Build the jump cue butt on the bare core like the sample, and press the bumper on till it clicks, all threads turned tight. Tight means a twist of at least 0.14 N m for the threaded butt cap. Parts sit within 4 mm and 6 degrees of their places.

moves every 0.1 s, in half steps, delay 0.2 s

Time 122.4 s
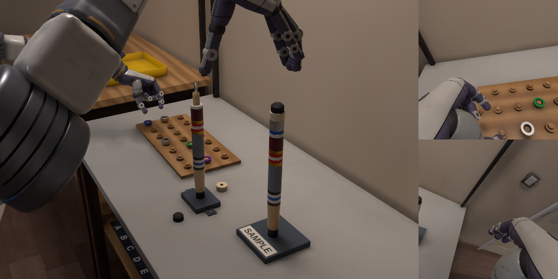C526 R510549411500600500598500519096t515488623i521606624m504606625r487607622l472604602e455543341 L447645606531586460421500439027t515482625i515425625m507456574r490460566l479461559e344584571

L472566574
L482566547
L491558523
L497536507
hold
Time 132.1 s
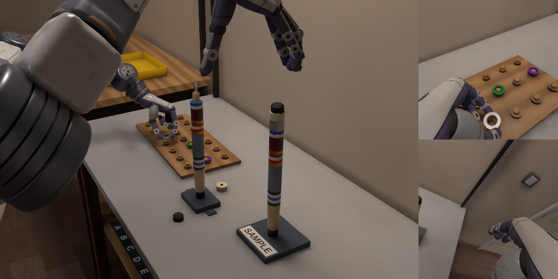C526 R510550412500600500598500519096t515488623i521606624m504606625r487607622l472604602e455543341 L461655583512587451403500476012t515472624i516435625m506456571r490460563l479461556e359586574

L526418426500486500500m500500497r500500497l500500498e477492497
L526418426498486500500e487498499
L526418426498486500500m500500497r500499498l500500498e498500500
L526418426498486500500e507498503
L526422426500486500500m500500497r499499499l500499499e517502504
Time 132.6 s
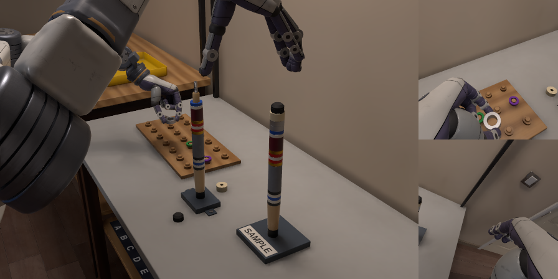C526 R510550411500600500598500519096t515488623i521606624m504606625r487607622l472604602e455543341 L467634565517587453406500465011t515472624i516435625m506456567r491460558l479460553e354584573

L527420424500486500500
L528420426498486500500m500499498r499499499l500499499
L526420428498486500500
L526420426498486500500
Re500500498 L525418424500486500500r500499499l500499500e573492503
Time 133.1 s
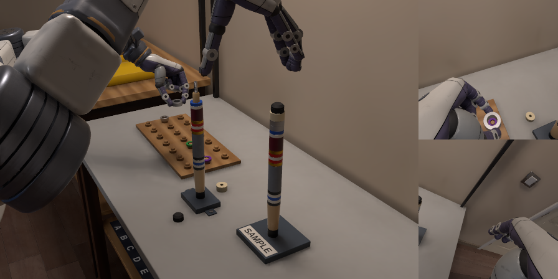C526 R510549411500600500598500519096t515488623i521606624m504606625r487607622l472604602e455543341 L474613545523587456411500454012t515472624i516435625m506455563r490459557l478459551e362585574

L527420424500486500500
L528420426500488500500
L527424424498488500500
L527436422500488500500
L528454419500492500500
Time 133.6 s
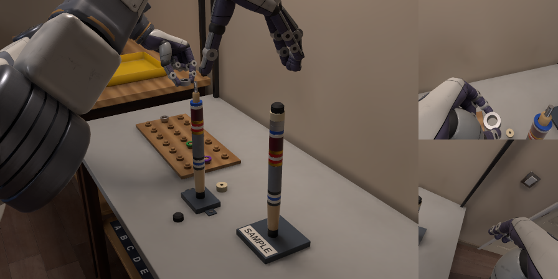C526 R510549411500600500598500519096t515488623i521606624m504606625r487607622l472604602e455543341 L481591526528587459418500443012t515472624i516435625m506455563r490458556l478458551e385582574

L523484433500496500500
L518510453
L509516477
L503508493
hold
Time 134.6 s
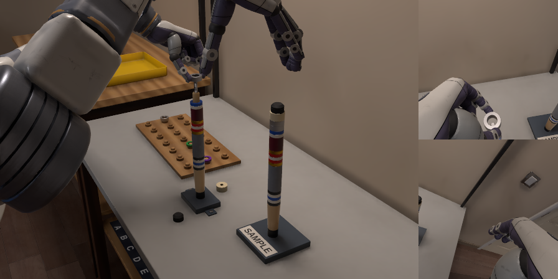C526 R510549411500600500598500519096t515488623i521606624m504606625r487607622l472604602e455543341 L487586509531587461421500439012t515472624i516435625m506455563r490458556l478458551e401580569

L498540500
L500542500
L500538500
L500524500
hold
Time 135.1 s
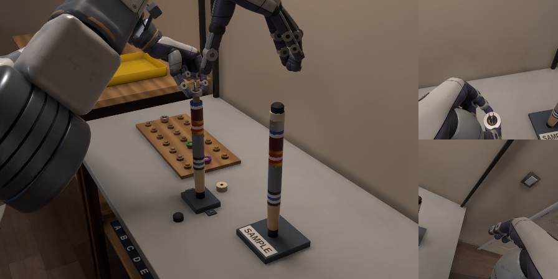C526 R510549411500600500598500519096t515488623i521606624m504606625r487607622l472604602e455543341 L487597509531587460421500439012t515472624i516435625m506455563r490458556l478458551e398583570

hold
hold
L499500502t501492498i500507498
L497502505t501500500i500501500
L491500512t500502500i500498500
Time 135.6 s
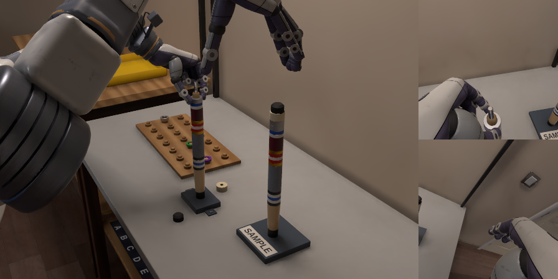C526 R510549411500600500598500519096t515488623i521606624m504606625r487607622l472604602e455543341 L487599509531587460421500439012t515472624i516435625m506455563r490458556l478458551e397583571

L482500527t499504500i501496500
L468500549500498500500t499508500i500491500m500501503r500501502l500501501
L458504567m500501507r500503503l501502505
L460518583i499494500m500502507r500501506l500501503
L470534591500498500500m500501507r500501504l501501506
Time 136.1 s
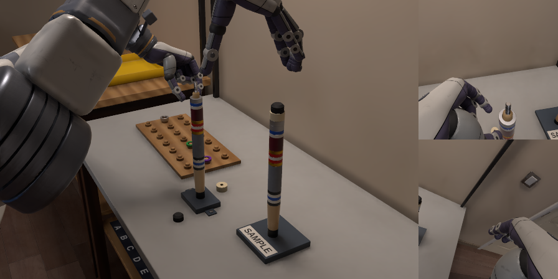C526 R510550411500600500598500519096t515488623i521606624m504606625r487607622l472604602e455543341 L481599519531587461422500438023t515480624i516427625m506456566r490459558l478459553e385584574

L476544598m500500505r500500503
L478548598500498500500r500500502l501501504
L477548596500498500500r500500502
L478548598m500500501r500500502
L478548598500498500500r500500502
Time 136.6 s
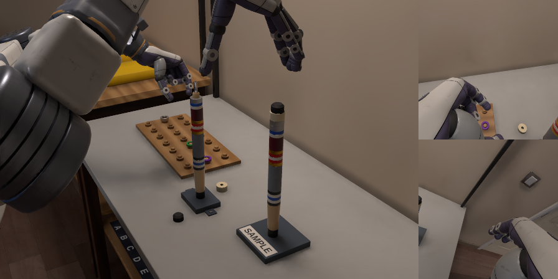C526 R510549411500600500598500519096t515488623i521606624m504606625r487607622l472604602e455543341 L474610543532587461422500437026t515482624i515425625m506457573r490460563l479461559e362585574

L478548598500496500500r500500502
L477548596
L478548598
L478548598500498500500
L478546598502496500500
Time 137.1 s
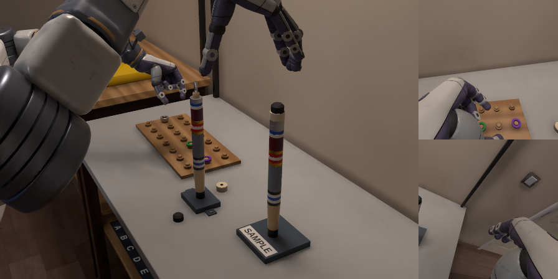C526 R510549411500600500598500519096t515488623i521606624m504606625r487607622l472604602e455543341 L468623569532587461423500436026t515482624i515425625m506457574r490460566l479461559e351583572

L478548598
L477548596500498500500
L478548598500498500500
L478548598
L479546595502498500500
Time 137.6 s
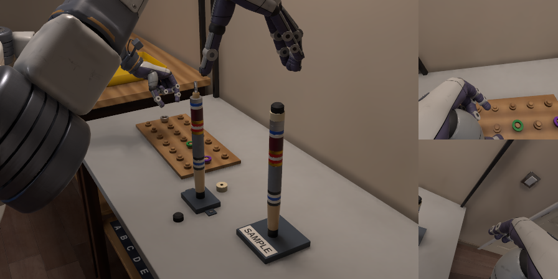C526 R510549411500600500598500519096t515488623i521606624m504606625r487607622l472604602e455543341 L463635594533586462425500434026t515482624i515425625m506457574r490460566l479461559e350583572

L477546596
L477548596500496500500
L479550593
L482560580
L486568565502498500500
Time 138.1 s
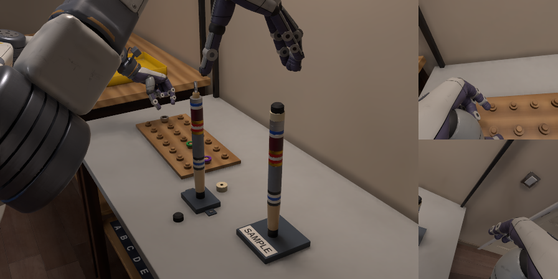C526 R510549411500600500598500519096t515488623i521606624m504606625r487607622l472604602e455543341 L457648620534586462426499432026t515482624i515425625m506457574r490460566l479461559e359587574

L490566537e542520504
L495554515e529512499
L499528504
hold
hold
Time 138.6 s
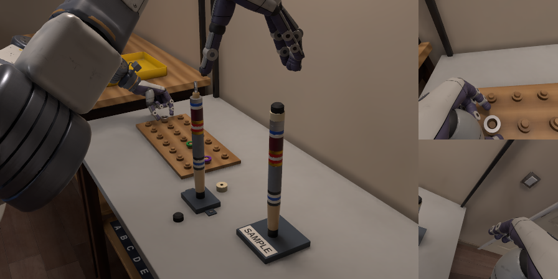C526 R510549411500600500598500519096t515488623i521606624m504606625r487607622l472604602e455543341 L455662629534586463427500432026t515482624i515425625m506457574r490460566l479461559e369592575

L502500500
hold
Lt500488500i500512500
L501502498
Lt499488500i500512500
L500502500t500491500i501507500
Lt500496498i501506498r500500499
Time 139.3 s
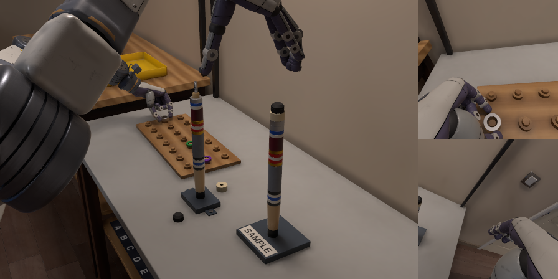C526 R510549411500600500598500519096t515488623i521606624m504606625r487607622l472604602e455543341 L455662629534586463427500432013t515473625i515434626m506457574r490460566l479461559e369592575

Lt501491497i502511496m500500497r500500497l500500498
L501488496t501488495i502515494
L504460491t501487496i501514496m500500497r500500497l501500497
L508438471t502485496m500500497r500500497
L515434441500502500500m500500497l501499498
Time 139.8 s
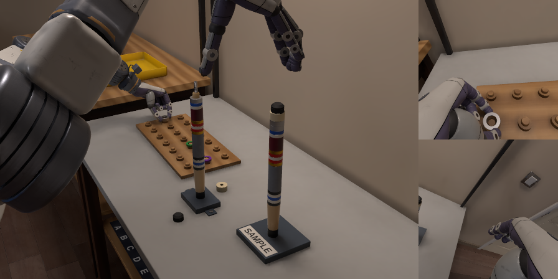C526 R510550412500600500598500519096t515488623i521606624m504606625r487607622l472604602e455543341 L455661628534586463427500432012t515473624i516436625m506457571r490460563l479461558e367591575

L522436417i502514496m500500497r500500497l500500498
L526438410500502500500
L526438410500502500500m500500497r500499497l500500498
L524442410
L524440410498504500500m500500497r500499498l500499498
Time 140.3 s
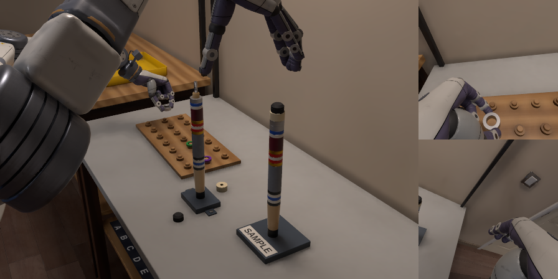C526 R510549411500600500598500519096t515488623i521606624m504606625r487607622l472604602e455543341 L460644610534587463426501433011t515472624i515435625m507457568r490460560l479461554e354585573

L524440410
L524440410m500499498r500499498l500499498
L524440410500502500500
L524440410
L524442410t501486496m500499499r499498499l500499499
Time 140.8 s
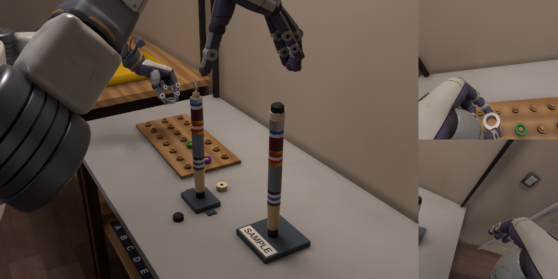C526 R510549411500600500598500519096t515488623i521606624m504606625r487607622l472604602e455543341 L466628587533587463425500434012t515472624i515435625m507456564r490459557l478459552e350583572

L526442410498504500500
L526440410
L524440412
L526440410500502500500
L526438408
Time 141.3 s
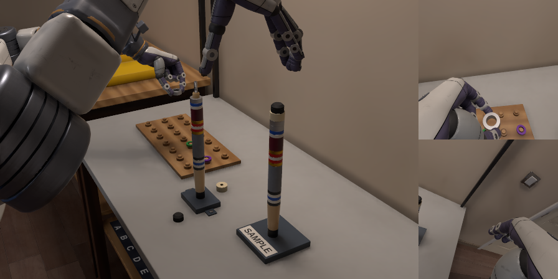C526 R510549411500600500598500519096t515488623i521606624m504606625r487607622l472604602e455543341 L473613563532587462423500436012t515472624i515435625m507455563r490457555l478458551e357584574

L524440410500504500500
Re500500500 L526440410e570492502
L526442412
L526438408500502500500
L524442408498504500500
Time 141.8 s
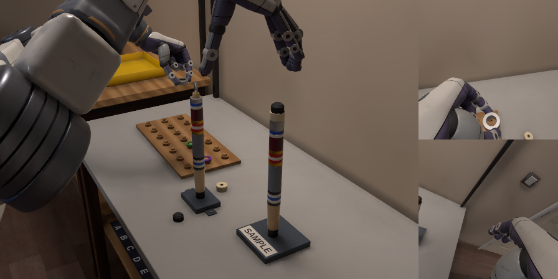C526 R510549411500600500598500519096t515488623i521606624m504606625r487607622l472604602e455543341 L479597540532587462422500437012t515472624i515435625m507455563r490457555l478458551e375583575

L524446410
L524458410e584474480
L522478419
L517506441
L510518465
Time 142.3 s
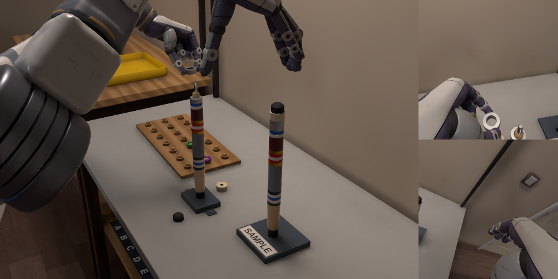C526 R510550411500600500598500519096t515488623i521606624m504606625r487607622l472604602e455543341 L485584516531586460421500438012t515472624i515435625m507455563r490457555l478458551e397578570

L503512487
L500504498
hold
hold
L501514498
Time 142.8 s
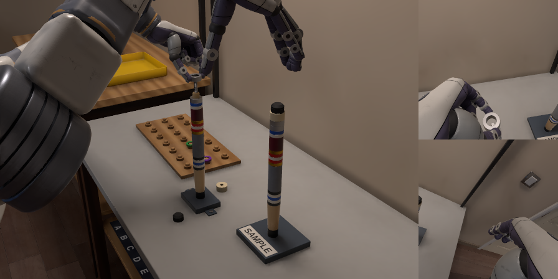C526 R510549412500600500598500519096t515488623i521606624m504606625r487607622l472604602e455543341 L487586509531586460421500438012t515472624i515435625m507455563r490457555l478458551e400578569

L501528498
L502534500
L500534500
L500532500
L500528500
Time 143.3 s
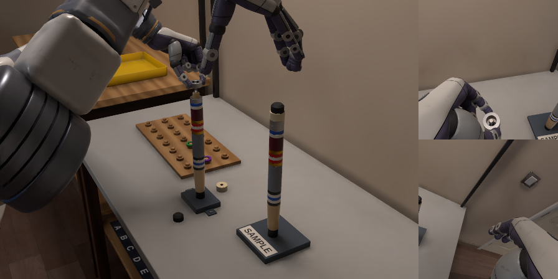C526 R510549411500600500598500519096t515488623i521606624m504606625r487607622l472604602e455543341 L487591509531586460421500438012t515472624i515435625m507455563r490457555l478458551e399581570

L500516500
L500506500
hold
hold
hold
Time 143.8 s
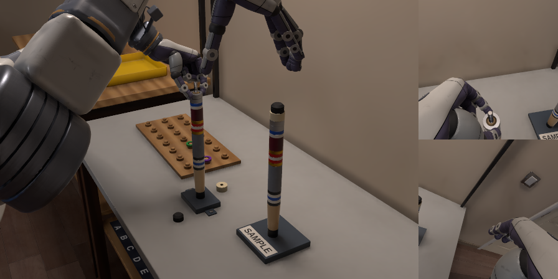C526 R510549411500600500598500519096t515488623i521606624m504606625r487607622l472604602e455543341 L487596509531586460421500438012t515472624i515435625m507455563r490457555l478458551e398582570

L500498500t501493498i501507498
L498496500t499500500i500501500
L497486503502502500500t500502500i500498500
L495478505502504500500t500504500i500496500
L497472507506512499500t500510500i500489500m500500502r500501502l500501501
L497474507510522500500t500511500i500487500m500501506r500502506l501503503
L497472507513528501500t500508500i500491500r500501504l500501504
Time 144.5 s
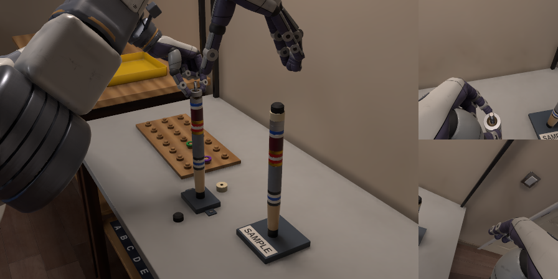C526 R510549411500600500598500519096t515488623i521606624m504606625r487607622l472604602e455543341 L487593509530587461420501440017t515475624i515432625m507455563r490457555l478458551e398581570

L496470507513532501500m500500506r500503504l501501503
L496468507514534499500m500500505r500501505l501501506e490488502
L497470507514534499500m500501505e492486502
L499478506514534499500
L501488506515534501500r500500502
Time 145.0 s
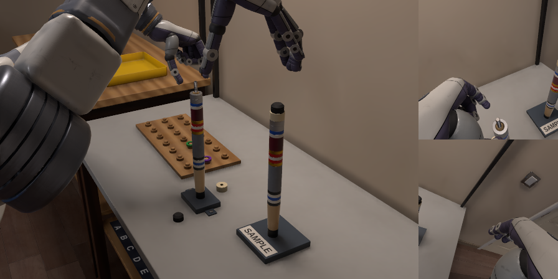C526 R510549411500600500598500519096t515488623i521606624m504606625r487607622l472604602e455543341 L485585511520591465407507465031t515485624i515421626m507456572r490460563l479461557e396578571

L506498507515534501500
L508506506514534499500
L510518506514532499500
L512524505514532499500
L514528507515534501500
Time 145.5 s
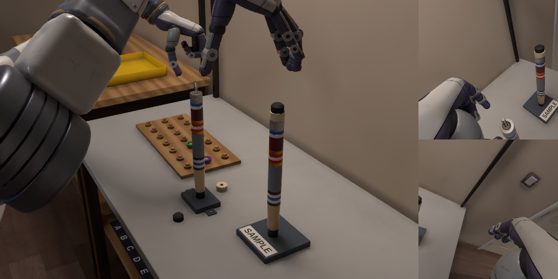C526 R510550411500600500598500519096t515488623i521606624m504606625r487607622l472604602e455543341 L486584513511595472401510496031t515485624i515421626m507457574r490460566l479461559e397579570

L514528507515534501500
L514526507514534499500
L514526505514534499500
L511526504514534499500
L509526504515534501500
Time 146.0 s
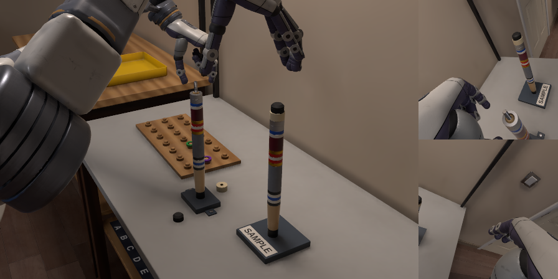C526 R510550411500600500598500519096t515488623i521606624m504606625r487607622l472604602e455543341 L489591515504598482404508527031t515485624i515421626m507457574r490460566l479461559e401582569

L510524506515532501500
L509524504514532499500
L509528502514534499500
L509534504514532499500e517502492
L516558508508520500500
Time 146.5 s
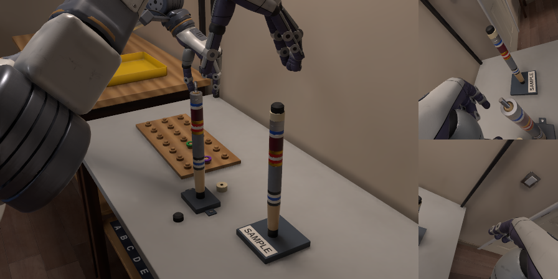C526 R510549411500600500598500519096t515488623i521606624m504606625r487607622l472604602e455543341 L492598517500600495417503555031t515485624i515421626m507457574r490460566l479461559e406584567

L522588513
L522606513
L519610512500500500500
L517608510
L516612508e494532499
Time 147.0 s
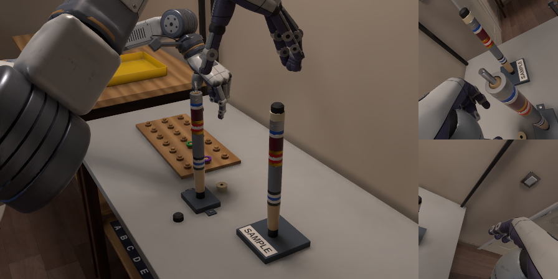C526 R510549411500600500598500519096t515488623i521606624m504606625r487607622l472604602e455543341 L496618520500600500424500565031t515485624i515421626m507457574r490460566l479461559e407591567

L516610508
L514608509
L514602507
L512594505
L507576503
